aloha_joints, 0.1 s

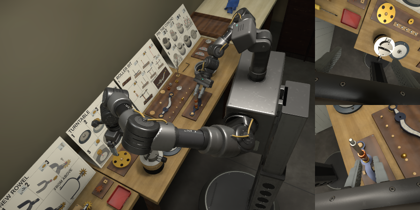R joints 66 73 -109 124 -21 -7 -126, 373 -282 959, 24 59 -77, 93 -37 1, 26. L joints 128 33 -128 95 -72 30 147, 549 315 1230, 0 0 -100, 0 -100 0, 110. Torso joints 879. Base. Camera 34 868 2261, 32 -58 -75, -93 -36 -12
[2.229, 0.572, -2.228, 1.661, -1.260, 0.516, 2.558, 1.00, 1.159, 1.280, -1.896, 2.169, -0.374, -0.128, -2.197, 0.23, 0.879, 0.000, 0.000, 0.000]

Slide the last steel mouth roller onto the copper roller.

[2.227, 0.570, -2.230, 1.654, -1.260, 0.517, 2.554, 1.00, 1.151, 1.288, -1.871, 2.103, -0.342, -0.132, -2.116, 0.23, 0.879, 0.000, 0.000, 0.000]
